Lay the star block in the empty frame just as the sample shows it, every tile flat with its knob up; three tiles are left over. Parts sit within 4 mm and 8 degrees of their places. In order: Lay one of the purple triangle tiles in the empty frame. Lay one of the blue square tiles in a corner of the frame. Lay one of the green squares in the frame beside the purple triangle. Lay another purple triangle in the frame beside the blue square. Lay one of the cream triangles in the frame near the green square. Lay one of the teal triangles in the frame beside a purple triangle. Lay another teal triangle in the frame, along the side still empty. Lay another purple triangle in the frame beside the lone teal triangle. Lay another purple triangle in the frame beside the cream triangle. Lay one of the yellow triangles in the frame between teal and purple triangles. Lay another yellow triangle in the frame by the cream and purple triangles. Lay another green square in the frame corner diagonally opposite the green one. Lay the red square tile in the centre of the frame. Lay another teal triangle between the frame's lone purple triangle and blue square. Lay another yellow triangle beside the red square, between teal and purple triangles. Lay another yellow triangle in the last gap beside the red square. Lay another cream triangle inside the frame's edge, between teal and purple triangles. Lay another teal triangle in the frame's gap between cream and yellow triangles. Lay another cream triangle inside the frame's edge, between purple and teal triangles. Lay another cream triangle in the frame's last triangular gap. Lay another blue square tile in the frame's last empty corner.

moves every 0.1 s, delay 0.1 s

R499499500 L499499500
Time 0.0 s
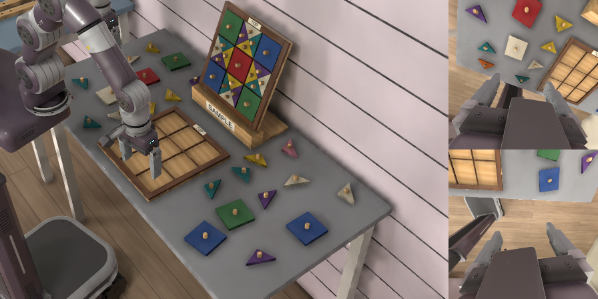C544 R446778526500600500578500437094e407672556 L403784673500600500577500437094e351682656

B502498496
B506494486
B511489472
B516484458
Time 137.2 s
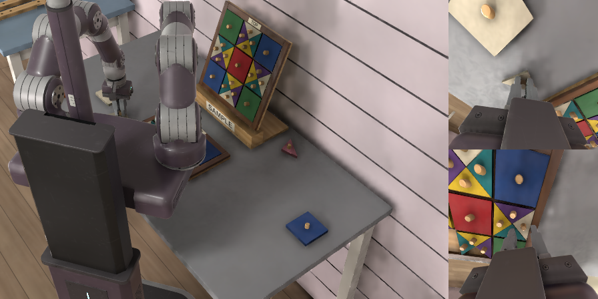C544 R469834586500600500587500450032e469707590 L410843656500600500598500482013e400725621

R500496499 L500488499
R502493498 L500480497500501500500
R508491494500501500500 L501473494500502500500
R516491489500502500500 L503473488500503501500
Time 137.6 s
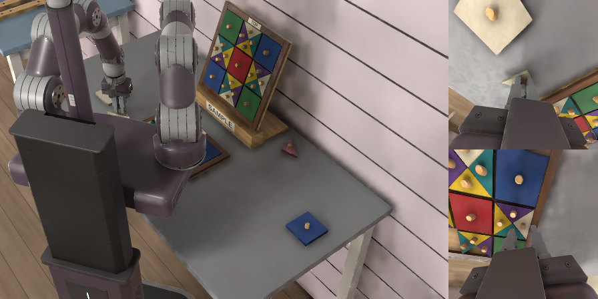C544 R470833586500600500587500450032e470705590 L410838656501600500598499481012e400721620

R528494482501503499500 L505481480500505501500
R537498476500503499500 L507490474500506500500
R542499473500503500500 L508495471499507500500
R544500472500504499500 L508498470499507500500
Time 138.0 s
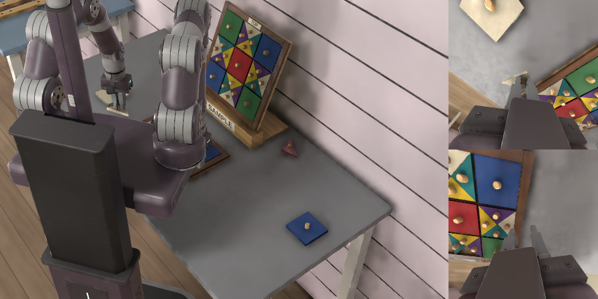C544 R481830579500600500585500447032e482703587 L412830649500600501597500475012e401712615

R545500471500504499500 L508500469499507500500
R545499471499504499500 L507500469500508500500
R544499471499504498500 L507499469500508500500
R544499471499504498500 L507499469499508500500
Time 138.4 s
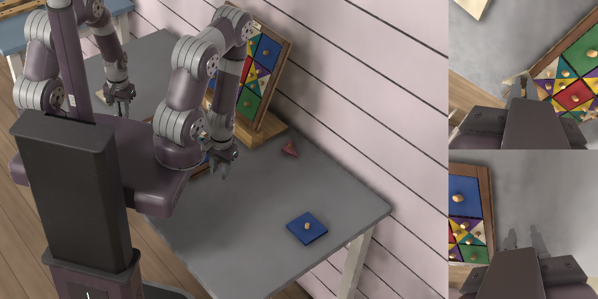C544 R500830567499600501582502442032e507704576 L416830636500600501593501464012e405708610

R544499471499504499500 L507499469499507500500
R544500472499504499500 L507499470500507499500
R543500472499504498500 L507500470500507499500
R543499472499504498500 L506500470500508500500
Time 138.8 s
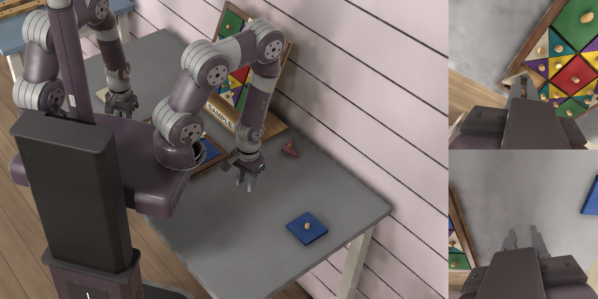C544 R518830555499600501578501438032e524703558 L419830623500600501589500454012e409706604

R544498472499504499500 L506499470499508500500
R544499472500504499500 L507499470499508500500
R543499472500504499500 L507500470500508500500
R542499473500504500500 L506500470500507500500
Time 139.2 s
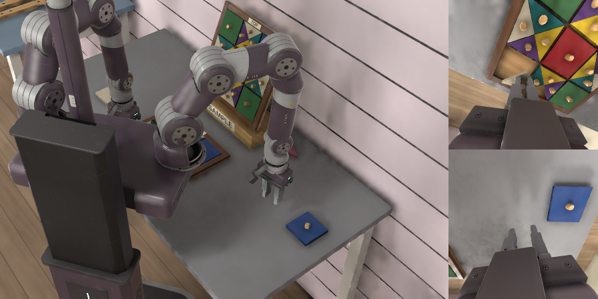C544 R538830544500600500574501433032e533703542 L423830610500600500582500443012e414704598

R543499473500504500500 L506500471500507500500
R540501474500503499500 L505503473500507500500
R531507479499503499500 L503509478500505500500
R523512485 L502514484500504500500
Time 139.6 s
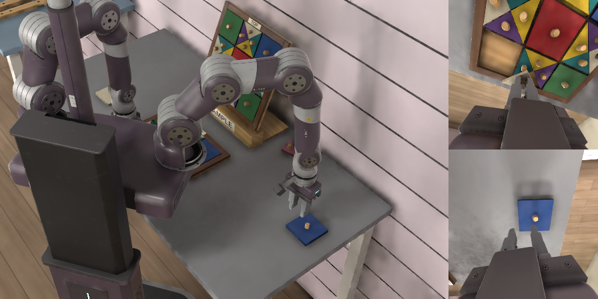C544 R556831533499600501570501429032e538706531 L427830598500600500576500435012e419704590

R511512493 L501514493
R504509498500500499500 L500510498
R500504500 L499505500
Le487503489
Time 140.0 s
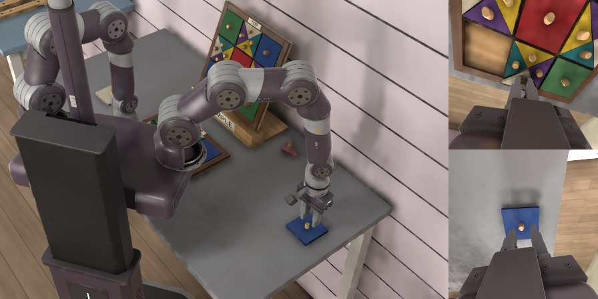C544 R562836529499600500569501428032e542711528 L428836593500600500573500432012e423709589

Le487501488
Le489501490
Le490501491
Le490501491
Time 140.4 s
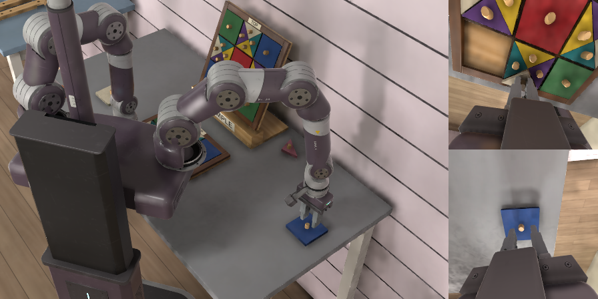C544 R562836529500600500569500428032e542712528 L428836593500600500573500432012e422710589

Le490501491
R498499500 L497500500
Le489502492
Le489502491
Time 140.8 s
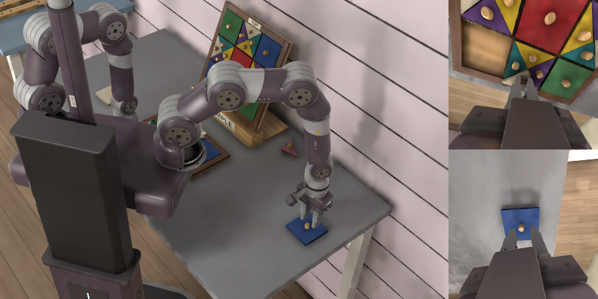C544 R562836529500600500569500428032e542712528 L428837593500600500573500432012e422710589

Le493501493
Le495501495
hold
hold
R497502501 L500501500
